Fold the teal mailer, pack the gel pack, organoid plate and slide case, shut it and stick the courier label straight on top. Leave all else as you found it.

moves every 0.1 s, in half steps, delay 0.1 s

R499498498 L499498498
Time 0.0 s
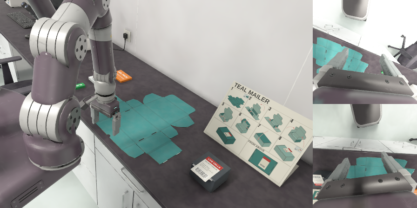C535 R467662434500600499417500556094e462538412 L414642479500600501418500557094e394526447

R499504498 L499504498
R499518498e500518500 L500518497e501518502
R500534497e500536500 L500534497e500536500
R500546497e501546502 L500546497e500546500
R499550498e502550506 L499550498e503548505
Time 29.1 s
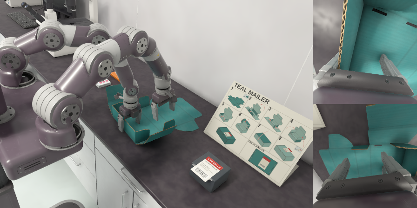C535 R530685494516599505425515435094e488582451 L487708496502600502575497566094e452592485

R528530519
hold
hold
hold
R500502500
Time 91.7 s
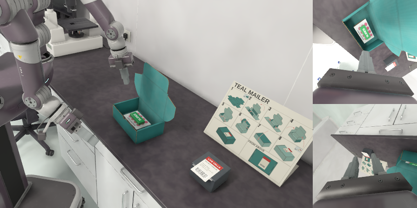C535 R463654406576564488466554577039e409548414 L482643493526597497596474489000e416543506

hold
hold
L496496501
L496496501
hold
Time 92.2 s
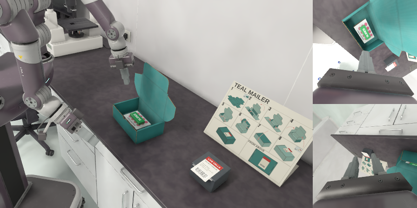C535 R463654406576564488466554576039e408548414 L482643493526597497596474489000e416543506

hold
hold
B501497506
B504491517
B507485530
B509480541
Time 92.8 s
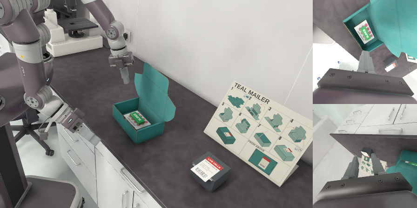C535 R466654408576564491463555575039e412548413 L481643496526597497596474493000e415543505

B511475551
B514470561
B516467568
B517465572
B517463576
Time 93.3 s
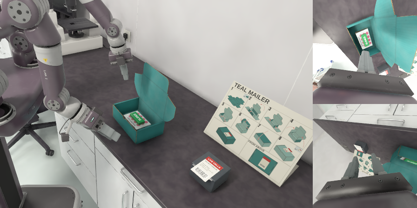C535 R483654416576564507448554566039e430548410 L479643505526597503596474513000e412543501

B518462579
B518463578
B518464574
B516466569
B515469564
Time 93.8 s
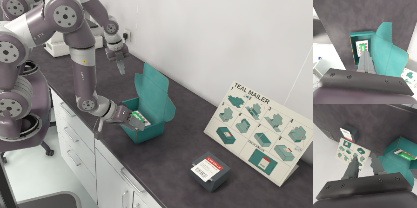C535 R502654433571564529431554548039e452548413 L473643518524597510588474540000e410543495

B513473556
B510478545
B507483535
B505489523
B502494511
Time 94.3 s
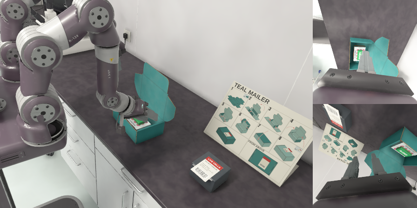C535 R511654446565564541424554535039e464548417 L468643524521597514580474555000e409543491

hold
hold
hold
hold
hold
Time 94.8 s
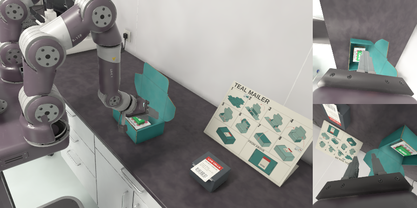C535 R511654447564564541424554534039e464548417 L467643525521597514579474556000e409543491

R503502508496480498500 L530478484499500496500
R506502518489458495500 L561456469499502488500
R508504521488450494500 L574448459498502487500
R508504521490450493500 L575448461498502487500
R509504523493450493500 L574450462499502488500
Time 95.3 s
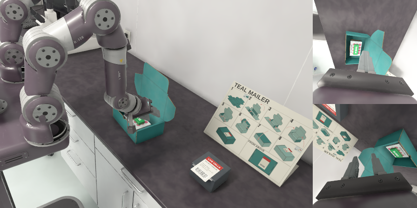C535 R512655451553565554419559508039e470549413 L480635519528595513578469555000e411542487

R507504524494450495500 L576454466498502487500
R514500527493450500500 L580462468498502487500
R522498528492450506500 L585468471498502487500
R532494528489458520500 L589478476498500487500
R538492529486466532500 L591488480498500487500
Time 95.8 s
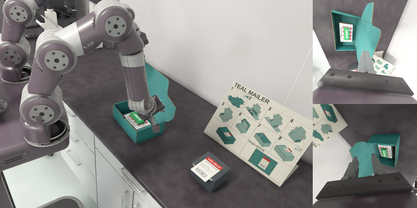C535 R517656458524570568424557468039e479551411 L502624510539592512575462554000e420546485

R545492529482474537500 L590502482498502487500
R549494531480480541500 L582518484497502490500
R552500535473488541500 L553548489
R551510537466494539500 L523572494
R537528542470498531500 L502554499500500497500
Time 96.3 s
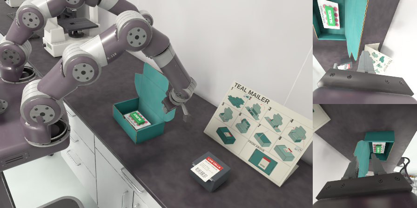C535 R531655467484583553419519445039e493564419 L522631506545589510572457554000e433557485

R520544545476500522500
R499546537488500511500
R487538524
R488522511
R495506503502502499461
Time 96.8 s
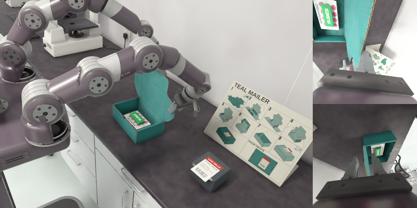C535 R535666476471587541418499443039e498580427 L522636506546588510572456554000e433558485

hold
hold
hold
hold
hold
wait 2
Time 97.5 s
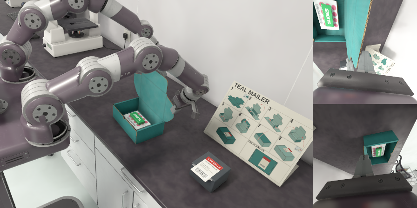C535 R535666477472586541417500443002e498579427 L522636506546588510572456554000e433558485

hold
hold
R494496502 L497500502
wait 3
L469502488
L445510475
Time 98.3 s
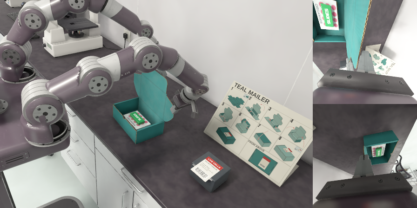C535 R534666477472587541417500443002e497579427 L522636506546588510572456554000e432557485

R496496501 L439516470
L449526473498500501500
L459536477
L464548481497500502500
L472556488
